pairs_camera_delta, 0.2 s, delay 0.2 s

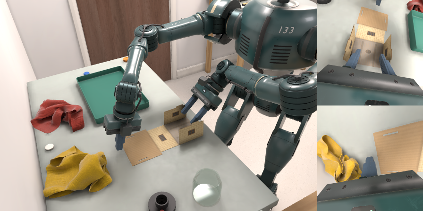R -133 136 890, -19 84 52, 89 -8 46, 0. L 111 38 963, -60 77 22, -43 -54 72, 55. Base. Camera 674, -5 -79 -61

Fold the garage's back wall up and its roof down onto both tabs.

R: position x=+0 y=+0 z=+0 rotation rx=+0.0 ry=-0.1 rz=+0.0 grip=+1 | L: position x=+1 y=+2 z=-2 rotation rx=-1.0 ry=-0.3 rz=-0.4 grip=+29 | base forward=+0 left=+0 turn_left=+0.0
